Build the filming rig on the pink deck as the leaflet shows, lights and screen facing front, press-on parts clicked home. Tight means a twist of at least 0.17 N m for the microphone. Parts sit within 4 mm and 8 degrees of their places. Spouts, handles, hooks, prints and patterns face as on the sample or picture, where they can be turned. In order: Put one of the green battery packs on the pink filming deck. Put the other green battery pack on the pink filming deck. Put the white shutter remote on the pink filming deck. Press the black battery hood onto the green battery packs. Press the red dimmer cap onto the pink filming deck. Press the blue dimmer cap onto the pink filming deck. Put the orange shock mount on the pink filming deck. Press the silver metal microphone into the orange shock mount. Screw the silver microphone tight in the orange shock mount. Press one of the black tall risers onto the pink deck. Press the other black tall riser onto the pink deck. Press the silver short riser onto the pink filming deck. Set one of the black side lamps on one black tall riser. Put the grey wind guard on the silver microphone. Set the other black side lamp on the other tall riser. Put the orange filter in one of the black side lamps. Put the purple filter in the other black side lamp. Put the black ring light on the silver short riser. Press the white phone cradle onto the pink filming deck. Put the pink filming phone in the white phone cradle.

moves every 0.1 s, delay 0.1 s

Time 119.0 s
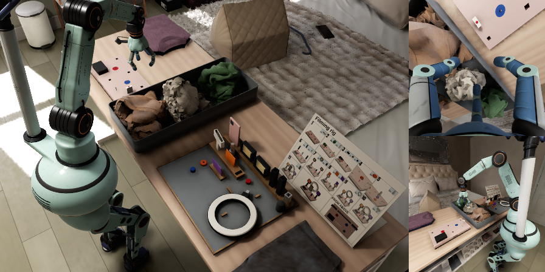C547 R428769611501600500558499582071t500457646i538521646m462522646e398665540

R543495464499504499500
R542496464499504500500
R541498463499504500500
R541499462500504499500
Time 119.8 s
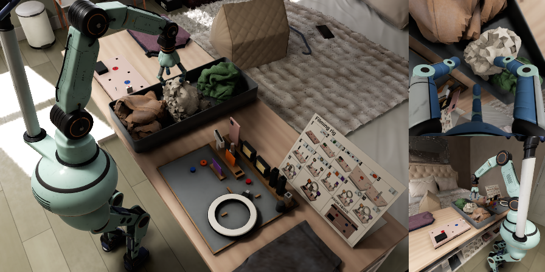C547 R466766576501600500567499574071t500457646i538521646m462522646e407663527

R537505460500503499500
R536506458500503499500
R536507457499504500500
R535508458499504500500
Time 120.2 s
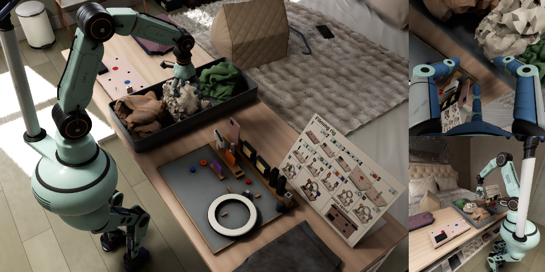C547 R480768560501600500570499571071t500457646i538521646m462522646e412664524

R535509458500504499500
R534510457500504499500
R533510457499503500500
R533511456499503500500
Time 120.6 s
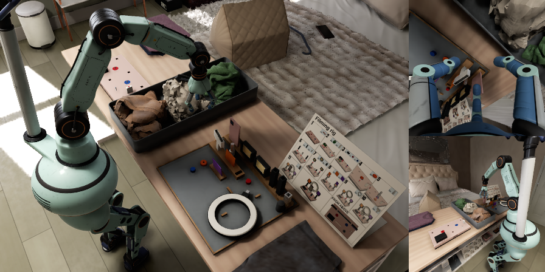C547 R495772542501600500574499567071t500457646i538521646m462522646e422667521

R533510457500504499500
R533510456500504499500
R533510457499504500500
R534511456499504500500
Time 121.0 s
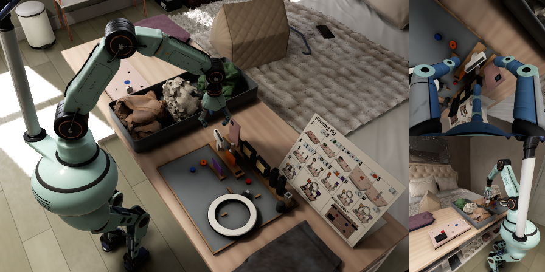C547 R509776523501600500578499563071t500457646i538521646m462522646e433673515

R534511457500503499500
R533511457500503499500
R533511457500504499500
R533513457499504500500
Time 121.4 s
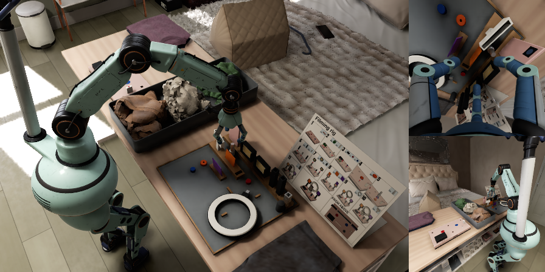C547 R524781504500600500581500559071t500457646i538521646m462522646e445683507

R531519459499503500500
R528529463500503499500
R523537470500503499500
R517544478
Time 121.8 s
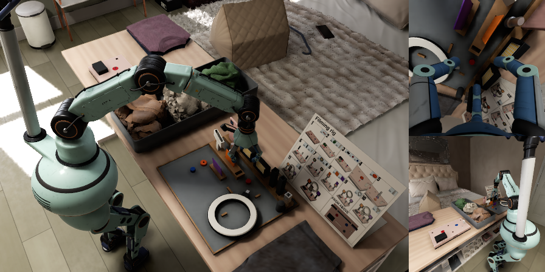C547 R537789486500600500584500554071t500457646i538521646m462522646e457698497

R510543487
R504535495
R501521499
R500510500
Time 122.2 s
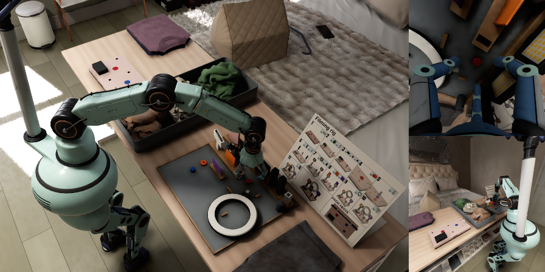C547 R542806479500600500585500553071t500457646i538521646m462522646e463711493

R500502500
hold
hold
hold
R500502500t500511500i490495500m510494500
